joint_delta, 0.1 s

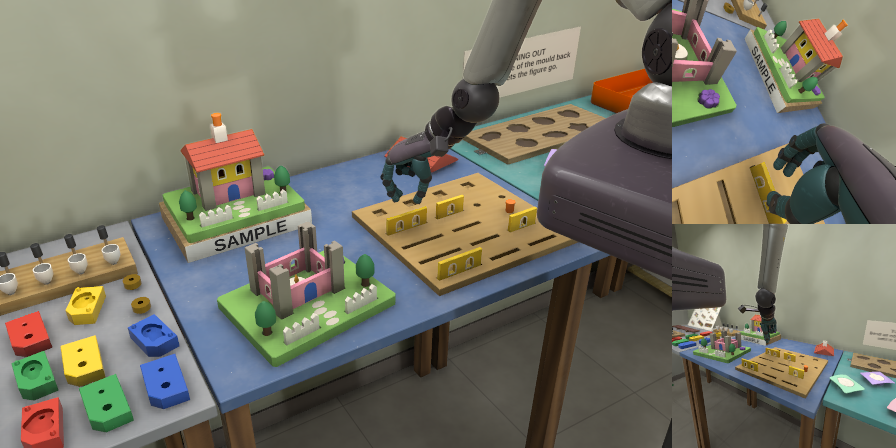R joints 30 61 20 114 -14 -24 -34, 512 -32 92, 5 -9 -99, 93 38 1, 24, tips 15 27 125, 24 67 125, 7 67 125, -10 40 66, -21 39 59. Torso joints 861. Base. Camera -181 748 671, 64 -56 -52, -67 -74 -4

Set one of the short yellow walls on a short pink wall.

R518504480495558481537501t500500500i500500500m500500500r500500500l500500500 B500500500
